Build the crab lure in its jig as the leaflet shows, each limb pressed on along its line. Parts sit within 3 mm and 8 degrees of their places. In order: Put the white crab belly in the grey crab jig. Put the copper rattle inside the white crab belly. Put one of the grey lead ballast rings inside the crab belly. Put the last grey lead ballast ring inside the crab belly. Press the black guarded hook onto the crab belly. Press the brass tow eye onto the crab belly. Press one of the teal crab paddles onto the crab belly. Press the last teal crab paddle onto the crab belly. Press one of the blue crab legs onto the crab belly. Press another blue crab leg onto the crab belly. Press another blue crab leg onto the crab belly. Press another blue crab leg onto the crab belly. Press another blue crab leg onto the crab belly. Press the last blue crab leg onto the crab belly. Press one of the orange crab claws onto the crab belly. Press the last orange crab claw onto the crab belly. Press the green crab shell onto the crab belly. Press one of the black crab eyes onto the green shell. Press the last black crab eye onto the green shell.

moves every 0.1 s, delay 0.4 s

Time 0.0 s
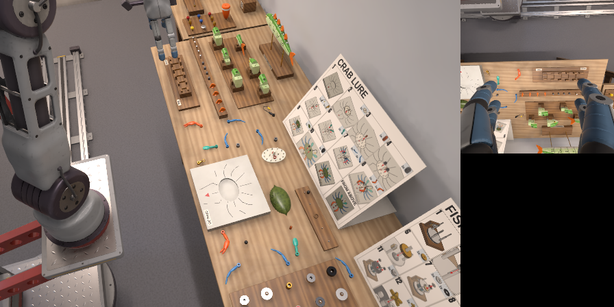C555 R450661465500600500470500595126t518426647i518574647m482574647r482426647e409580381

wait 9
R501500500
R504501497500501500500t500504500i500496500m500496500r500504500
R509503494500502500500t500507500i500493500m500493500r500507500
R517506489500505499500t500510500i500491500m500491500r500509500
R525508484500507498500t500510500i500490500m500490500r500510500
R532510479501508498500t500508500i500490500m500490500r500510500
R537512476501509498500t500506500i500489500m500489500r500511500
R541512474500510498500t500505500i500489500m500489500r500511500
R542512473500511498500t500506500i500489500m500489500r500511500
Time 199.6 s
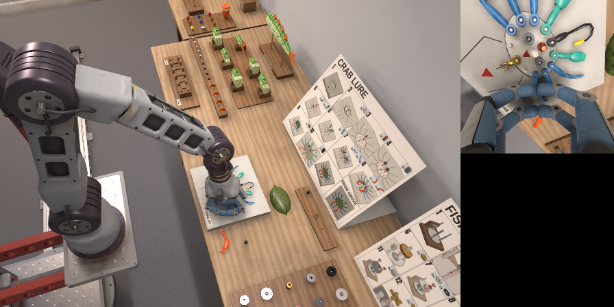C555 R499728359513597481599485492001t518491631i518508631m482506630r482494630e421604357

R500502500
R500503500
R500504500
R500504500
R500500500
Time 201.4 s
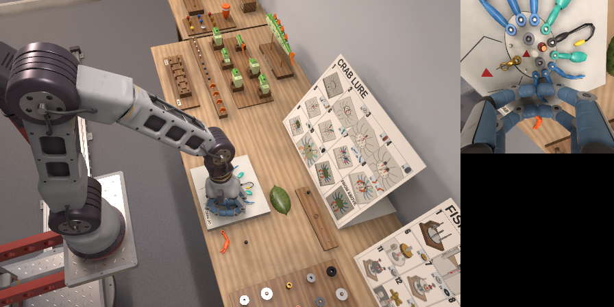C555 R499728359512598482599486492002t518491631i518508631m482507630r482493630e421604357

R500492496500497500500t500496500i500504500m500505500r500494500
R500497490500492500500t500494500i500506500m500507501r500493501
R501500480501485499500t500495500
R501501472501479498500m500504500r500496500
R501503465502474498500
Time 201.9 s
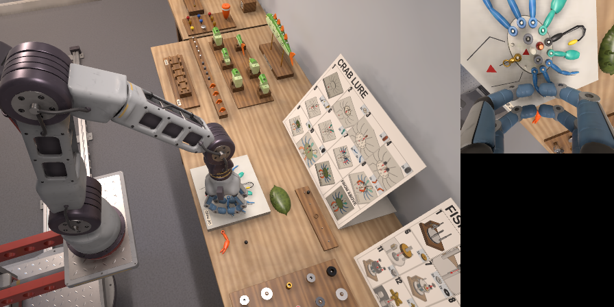C555 R499723359512598482599486492007t518488631i518511631m482510630r482490630e417603356

R502505463502471498500
R502506465501473499500
R502506471501477499500
R501506480501484499500
R500505488500490499500
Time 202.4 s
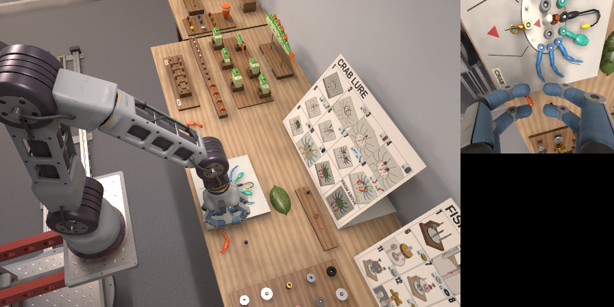C555 R500724346519598489596484524018t518483631i518517631m482517630r482483630e414602352

R500503495
R500501498500498500500
hold
hold
hold
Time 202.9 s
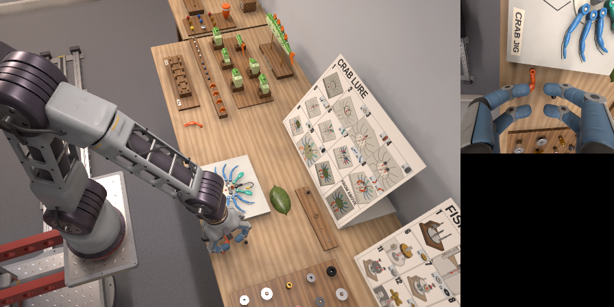C555 R500727335523597497584482551018t518483631i518517631m482517630r482483630e416603349

R500501501
R500504500
R501506500
R501506500
R500506500
R500506500
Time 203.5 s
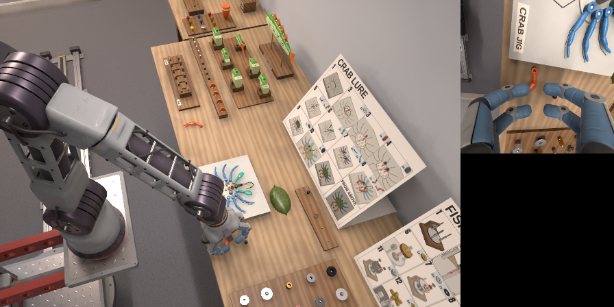C555 R500727335523597498584482552018t518483631i518517631m482517630r482483630e416603349

R501506500
R501506500
R500506500
R500506500
R500505500
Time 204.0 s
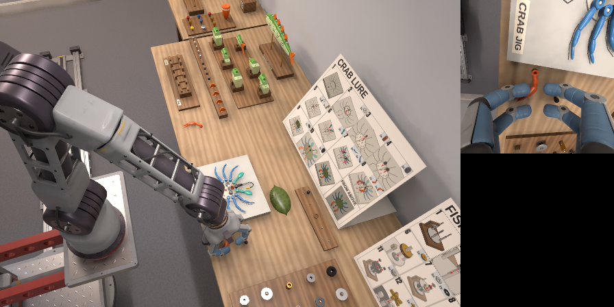C555 R501730335523597498584482552018t518483631i518517631m482517630r482483630e419603349

R500504500
R500500500
hold
hold
hold
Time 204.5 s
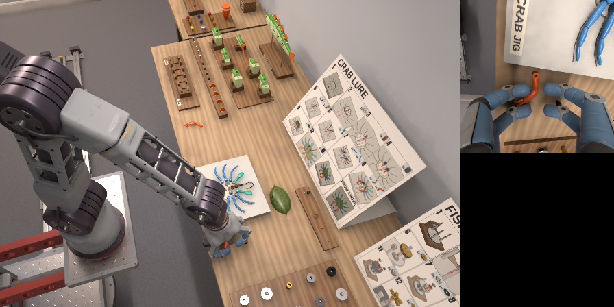C555 R501733335523597498584482552018t518483630i518517631m482517630r482483630e421604348

Rt501500500
hold
Rt500502500i500499500m500499500r500501500
Rt500505500i500495500m500496500r500504500
Rm500495500r500505500
Rt500504500i500495500m500495500r500505500
Rt500503500i500494500m500495500r500505500
Rt500503500i500495500m500495500r500505500
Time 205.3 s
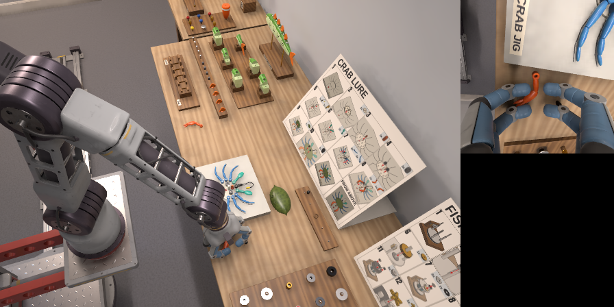C555 R501733335523597498584482552014t519485631i518515631m482516630r482484630e421604348

Rt500503500i500494500m500495500r500505500
Rt500501500i500498499m500495500r500505500
Rt500500499i500497498m500499499r500501499
Rt500502497i500494496m500497497r500503497
Rt500503498m500496497r500504497
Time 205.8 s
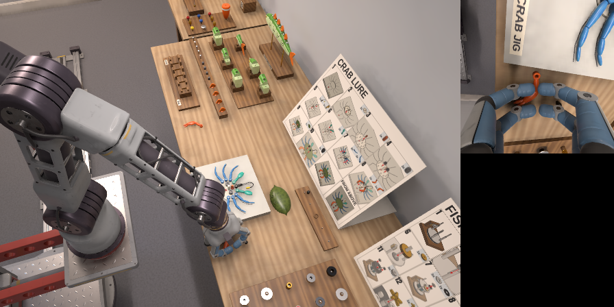C555 R501733335523597498584482552003t519490631i518508632m482508631r482492631e421604348

R500496500t500504498i500494497
R500491500
R500485500
R500483500
R500487500
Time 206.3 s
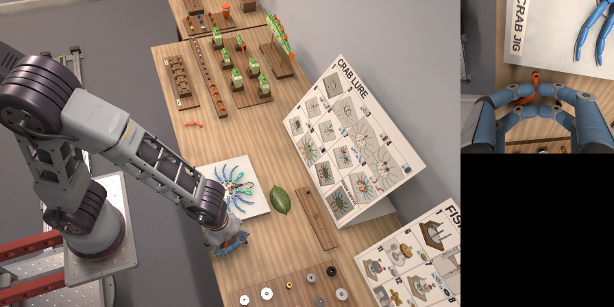C555 R501732335523597498584482552002t519490631i518508631m482506629r482494629e420604348

hold
hold
R500500500
hold
R499499501499502500500
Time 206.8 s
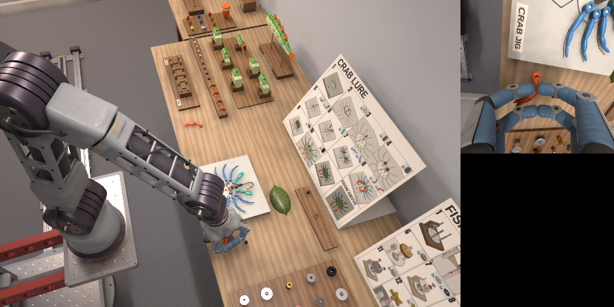C555 R501726335523597498584482552002t519490631i518508631m482506629r482494629e416603349

R498497506499507500500
R496494512499515500500
R494493520500524501500
R491493526500531501500
R490495531499535501500
R490497533499537501500
R491500534500538501500
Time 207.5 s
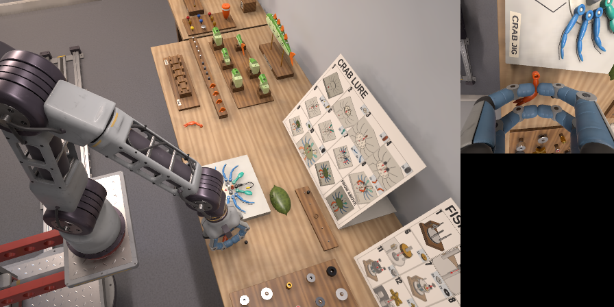C555 R500725338522597494590482540002t519490631i518508631m482506629r482494629e413602351

R491503534500537500500
R491505530500533500500
R493506522500524501500
R496504513500515501500
R499503506
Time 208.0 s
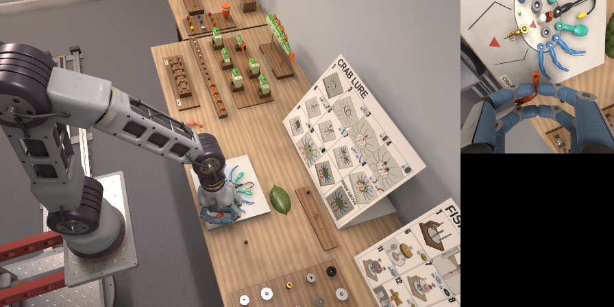C555 R494723354513597482597484481002t519490631i518508631m482506629r482494629e414602355

R500501502501502500500
hold
hold
hold
R500500500500499500500
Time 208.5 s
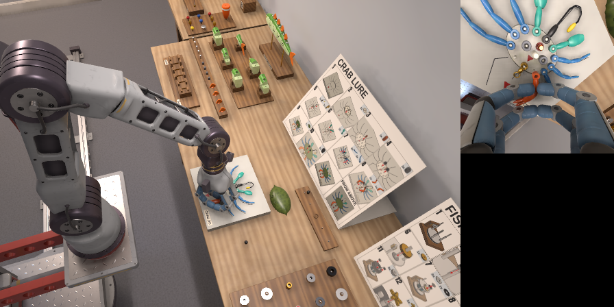C555 R492725362506597478587484453002t519490631i518508631m482506629r482494629e417603357

R500500500499499500500
R500501500499499500500
R500502500
R500503500
R500504500
R500504500
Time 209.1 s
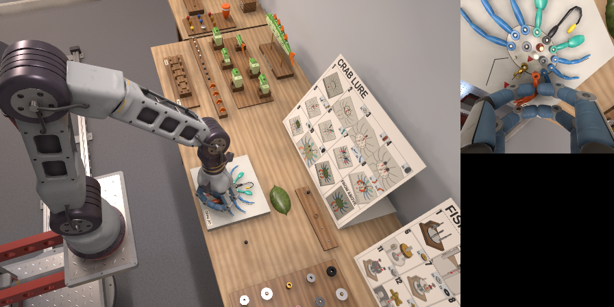C555 R492725362506597478587484454002t519490631i518508631m482506629r482494629e417603357

R500504500
R500504500
R500504500
R500504500
R500504500
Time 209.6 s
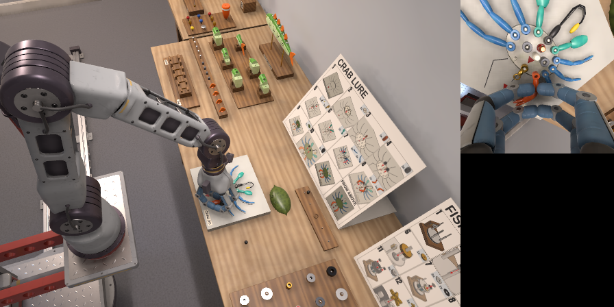C555 R492727362506597478588484454002t519490631i518508631m482506629r482494629e419603358

R500504500
R500500500
hold
hold
hold
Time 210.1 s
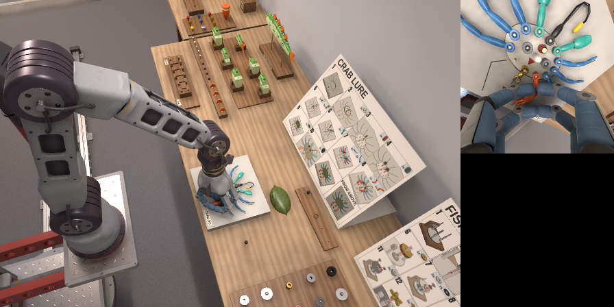C555 R492728362506597478588484454002t519490630i518507631m482506629r482494629e420604358

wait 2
R500499500t500503499i500495497
Rt500501500i500498499m500499500r500501500
R500498500t500499500i500501500m500501500r500499500
R500498500
R500494500t500499500i500501500
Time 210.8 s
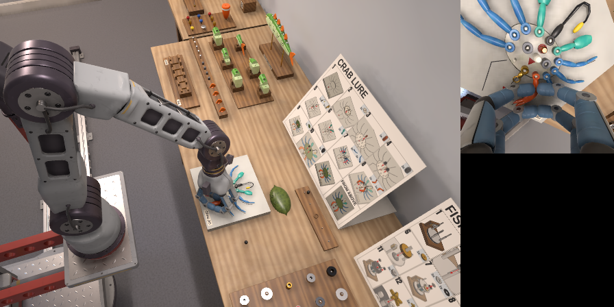C555 R492728362506597478588484454002t519490631i518507631m482506629r482494629e419604358

R500491500t500498500i500502500m500501500r500499500
R500489500t500497500i500504500m500504500r500496500
R500489501t500499499i500503499m500503500r500497500
R499492505500503501500t500497500i500505500m500506501r500494501
R496497512500507502500t500495500i500506500m500507501r500493501
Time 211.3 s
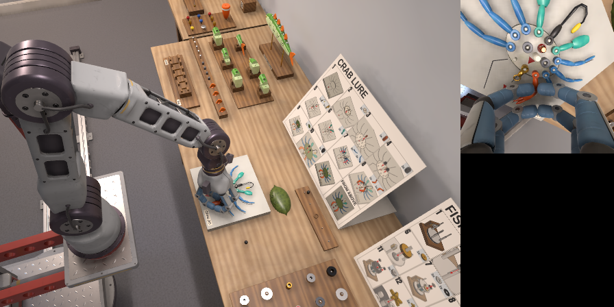C555 R492726362506597478588484454005t519488631i518509631m482508630r482492630e418603357

R492501523501514503500t500497501i500505500
R489500534503520503500t500499500
R485500546504527503500
R482500555505532504500
R480500562507536504500
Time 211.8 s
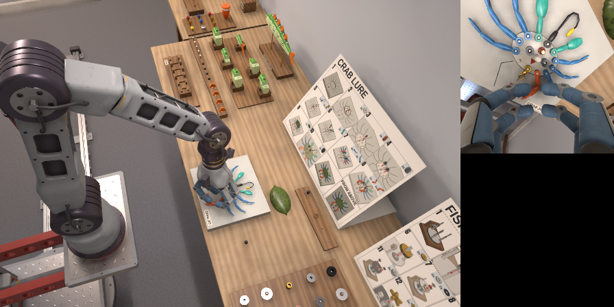C555 R490723367502598478583486446017t519483631i518516631m482516631r482484631e417603358

R480500565508538504500
R479501567509539503500
R480501568509539502500
R481500567509539501500
R482501566509539500500
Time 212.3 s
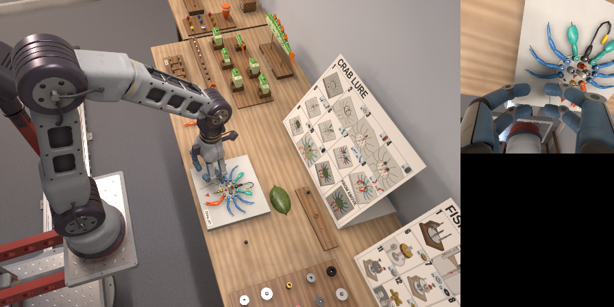C555 R481723394488599490543496410018t519483631i518517631m482517631r482483631e421605365

R483503563508537498500
R484505558508534498500
R488507548507528498500
R491507537505522498500
R494506525503514498500
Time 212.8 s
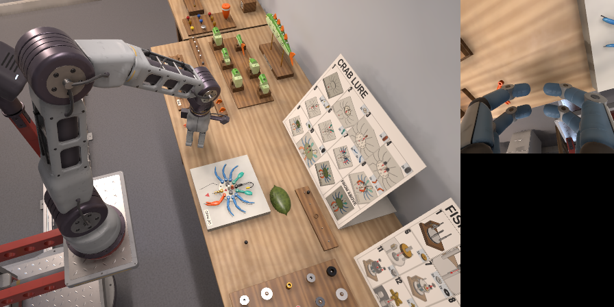C555 R471724428488599512478510403018t519483631i518517631m482517631r482483631e420605371

R496505515502509499500
R499503506
R500501502
hold
hold
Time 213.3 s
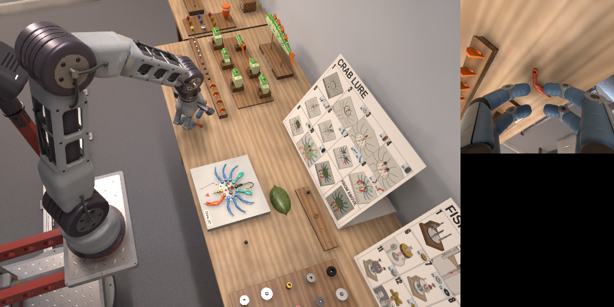C555 R467727446497598522448517416018t519483631i518517631m482517631r482483631e419606376

R500501500
R501504501501501499500
R501506501501502499500
R501506502
R501505502500502500500
R501506502
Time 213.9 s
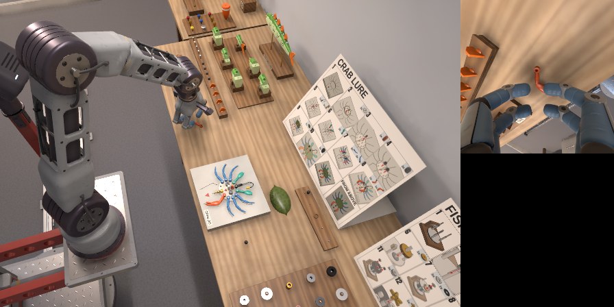C555 R467727446498597523446518417018t519483631i518517631m482517631r482483631e419606377

R500506501
R500506500
R500506500
R500505500
R500505500
